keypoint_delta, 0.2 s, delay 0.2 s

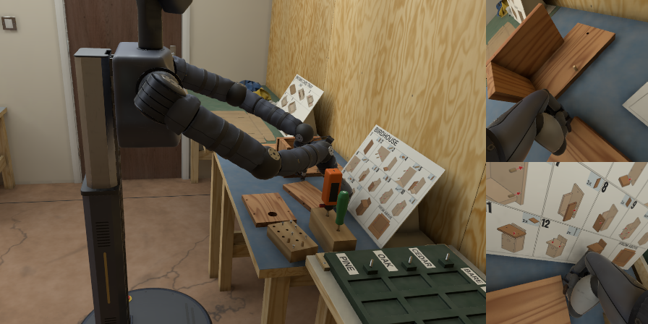R 367 707 1316, -15 98 14, 95 18 -26, 0, tips 21 44 80, 17 48 124, 6 44 74, -10 40 66, -23 38 59. L 276 707 1510, 4 96 -28, 1 -28 -96, 0, tips 21 -44 80, 17 -48 125, 6 -43 75, -10 -40 66, -22 -39 60. Base. Camera 723, 2 39 92, 100 -6 0

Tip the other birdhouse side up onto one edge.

R493465499500500501500500502t501500501i499501500m500500500r500500500l500500500 L495465496501501499501501499t500500500i500501500m500500500r500500500l500500500 B500500500
